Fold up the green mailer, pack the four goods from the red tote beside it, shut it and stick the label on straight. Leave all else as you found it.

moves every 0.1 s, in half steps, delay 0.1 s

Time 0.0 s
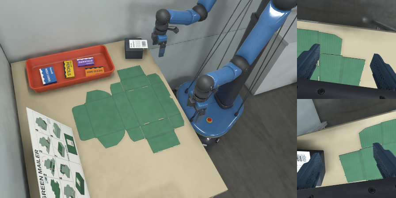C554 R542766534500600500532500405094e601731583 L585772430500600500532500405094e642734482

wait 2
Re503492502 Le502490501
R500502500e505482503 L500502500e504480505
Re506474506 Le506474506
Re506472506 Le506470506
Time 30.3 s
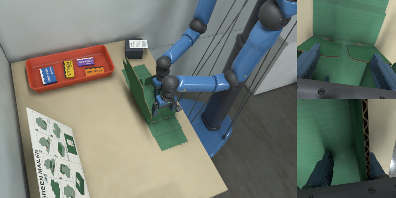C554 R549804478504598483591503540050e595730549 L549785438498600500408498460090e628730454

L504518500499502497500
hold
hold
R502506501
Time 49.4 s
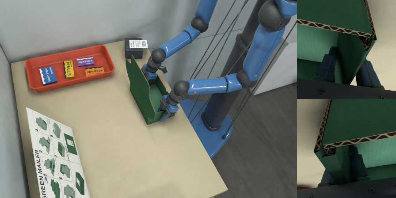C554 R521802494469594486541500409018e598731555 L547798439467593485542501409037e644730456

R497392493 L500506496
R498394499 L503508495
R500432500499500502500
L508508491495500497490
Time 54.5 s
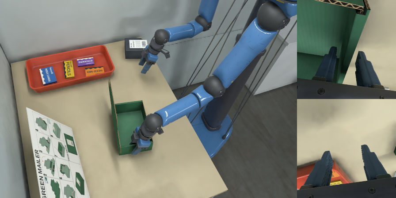C554 R520773505463592489519496402057e605731560 L512791388466594491523499403037e600721434

R494470565493534503500 L535432496497510501500
R492470561493534503509 L566464490493518496509
R492468561493534503500 L588482485490524494500
R495468563493534503509 L600488485489526495509
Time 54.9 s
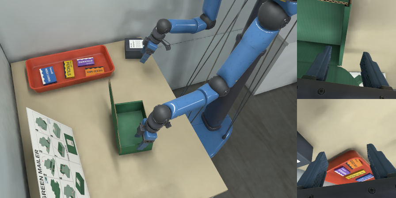C554 R519766520458591493493490401075e611730563 L520775388466594491516497401057e607724437

R497468564492534502500 L606490486489528495500
R496468566492534502510 L605488488489528495509
R496470566493536503500 L601490486489528495500
R495472561494532501500 L594492486489526495500
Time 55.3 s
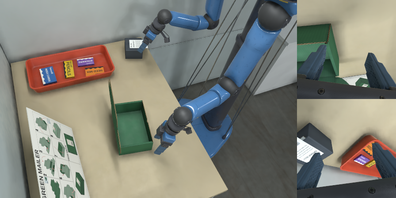C554 R518759534456590499469483407094e615730563 L542772384466594490495488401075e620729442

R496482536497520501500 L559496492493516496500
hold
hold
hold
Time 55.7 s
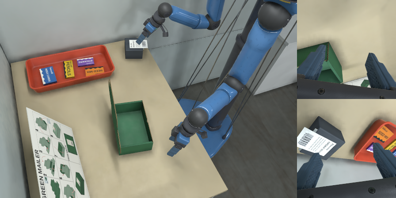C554 R518755543455589503454480413094e616729562 L554771382467594490482483403075e626730446

hold
hold
R502500501 L503500499
R504498505
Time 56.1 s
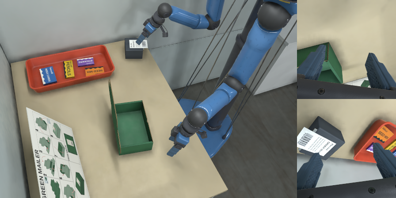C554 R518755542455589503454480413094e616729562 L554771382468594490482483403075e626730446

R504498505
hold
L502500501
hold
hold
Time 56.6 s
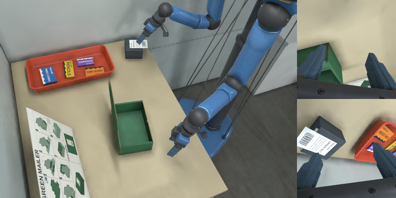C554 R518755543455589503454480413094e617729562 L555771382468594490482483403075e627730446

B500499502
B501497510
B502493521
B504489532
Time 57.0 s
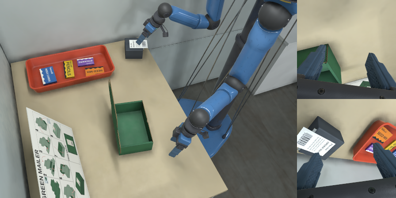C554 R517755541455589502456480412094e616729562 L557771380468594489484483403075e627730446

B505486542
B507483552
R499500502 B508480560
B509477567
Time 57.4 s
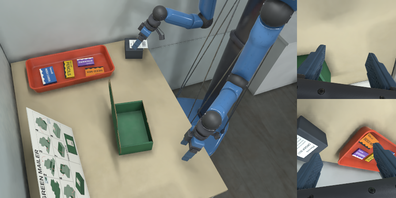C554 R510755530455589496469480407094e606729564 L572771376470594485498483401075e631730450

B510476572
B510475576
B510475577
B511475577
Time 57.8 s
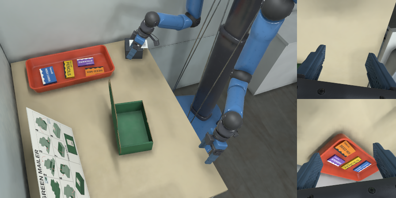C554 R501755510457589486490480402094e588729564 L596771374474594478520483403075e637730459

B511475575
B509477571
B508479565
B508481559
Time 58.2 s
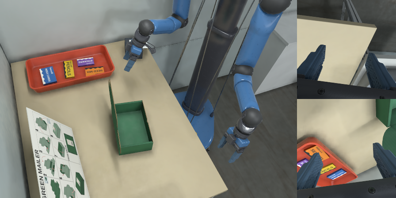C554 R497755488461589477512480403094e570729561 L620771376479594473541483410075e642730469

B507483550
B505487540
B503490529
B502494518
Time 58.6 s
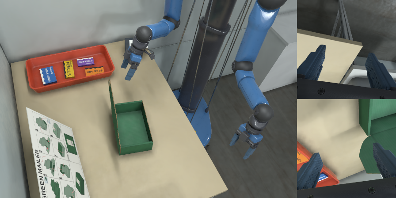C554 R498755474465589472526480405094e558729555 L635771380483594470553483417075e643730476

hold
hold
R494496501500502500500 B500500500
R461478506496514500500
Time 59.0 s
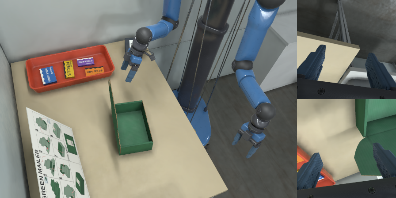C554 R498755472466589471528480406094e555729554 L637771381484594470555483418075e643730478

R424458511491526499500
R407448517488532500500
R406448518490532501500
R407448517490532501500
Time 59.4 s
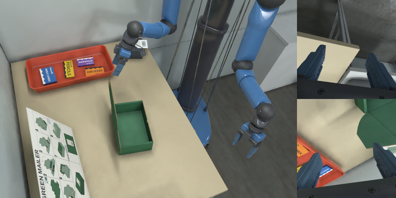C554 R482746475461588472509474404094e553730546 L637771381484594470555483418075e643730478

R407446517490532501500
R408446518490532501500
R408448518490532501500
R407450517490534501500
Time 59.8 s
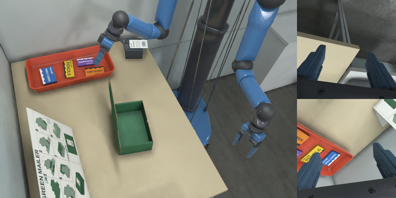C554 R462734479455586476486466407094e541730535 L637771381484594470555483418075e643730478

R407448517490534501500
R408448518490532501500
R410448519491530499500
R413450518491530499500
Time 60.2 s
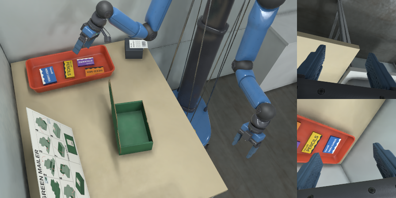C554 R441723483449584481464459416094e525727526 L637771381484594470555483418075e643730478

R413450518491532499500
R413450518492532497500
R413450518493530496500
R410448519493532493500
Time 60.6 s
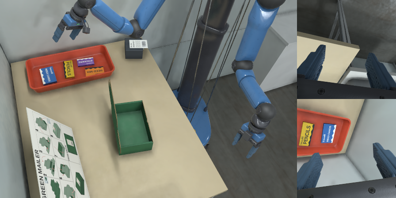C554 R422712487448584488445455430094e507719520 L637771381484594470555483418075e643730478

R407446517494534491500
R408446518495532490500
R413448518496530488500
R414450516496530488500
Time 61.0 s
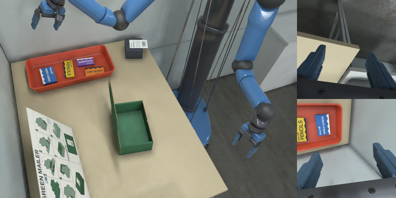C554 R402701491452588496426458448094e488704516 L637771381484594470555483418075e643730478

R419452515496528488500
R451470509497518493500
R485488505
R500498500500500500500
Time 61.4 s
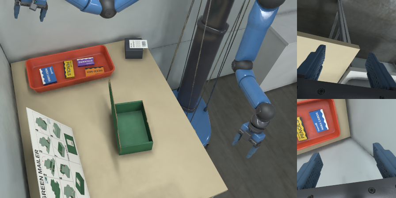C554 R388693494459591502415463462094e474687514 L637771381484594470555483418075e643730478

hold
hold
hold
R500502500
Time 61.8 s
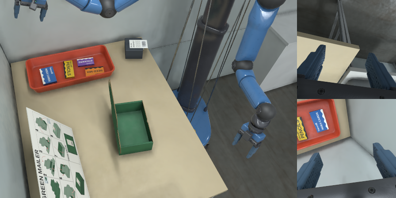C554 R388693494459591502415463462094e474686514 L637771381484594470555483418075e643730478

R500502500
R498502499
hold
hold
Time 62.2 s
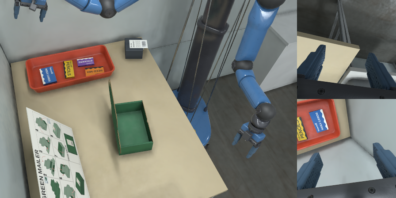C554 R388694494459591502415463462094e474686514 L637771381484594470555483418075e643730478

hold
R500502500 L500502500
R500506500e500508500 L500506500e500506500
R502514501e500516500 L500514500e500516500
R502520501e500524500 L500520500e500524500
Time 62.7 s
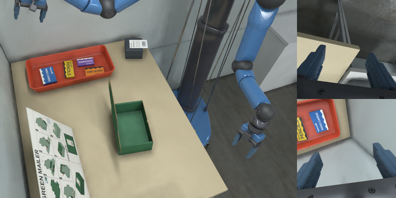C554 R388695494459591502415463462094e474687514 L637772381484594470555483418075e643730478

R500528500e500530500 L500526500e500530500
R500534500e500536500 L500534500e500536500
R500542500e500542500 L500542500e500540500
R500546500e502546501 L500548500e499542502
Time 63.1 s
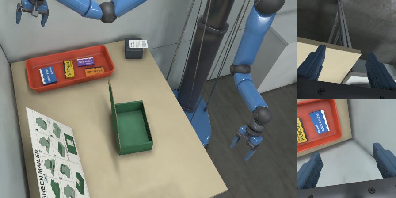C554 R388702494459591502415463462094e474693514 L637779381484594470555483418075e643737477

R500552500e503548502 L502554501e501542503
R500546500e502546501 L502548501e501542503
R500542500e500544500 L500542500e500542500
R500540500e500542500 L500538500e500542500
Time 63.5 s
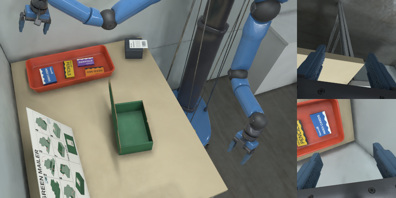C554 R388712494459591502415463462094e474703515 L637790381484594470555483418075e643746478

R500542500e500542500 L500540500e500542500
R500542500e500542500 L500542500e500542500
R502542501e500544500 L500542500e500542500
R502542501e502544501 L500542500e500542500
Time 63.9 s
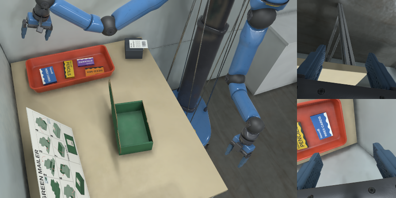C554 R388722494459591502415463462094e474713515 L637799381484594470555483418075e643755478

R500540500e500542500 L500540500e500542500
R500540500e500542500 L500542500e500542500
R500540500e500542500 L500540500e500542500
R500542500e500542500 L502542501e500542500
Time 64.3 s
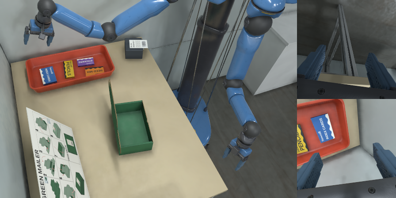C554 R388731494459591502415463462094e474722515 L637809381484594470555483418075e643765478

R500540500e500542500 L502540501e500542500
R502542501e500544500 L500542500e500542500
R500540500e500542500 L500540500e500542500
R500542500e500542500 L500542500e500542500
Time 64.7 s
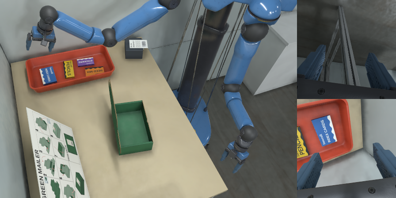C554 R388741494459591502415463462094e474731515 L637818381484594470555483418075e643774478

R500540500e500542500 L500540500e500542500
R500540500e500542500 L500542500e500542500
R500542500e500542500 L500542500e500542500
R502542501e502544501 L500542500e500542500
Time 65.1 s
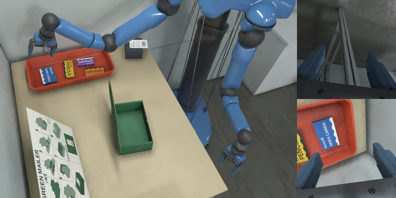C554 R388750494459591502415463462094e474741515 L637827381484594470555483418075e643783478

R502542501e502544501 L500542500e500542500
R500540500e500542500 L502540501e500542500
R500542500e500542500 L502542501e500542500
R500538500e500540500 L499540502e500542500
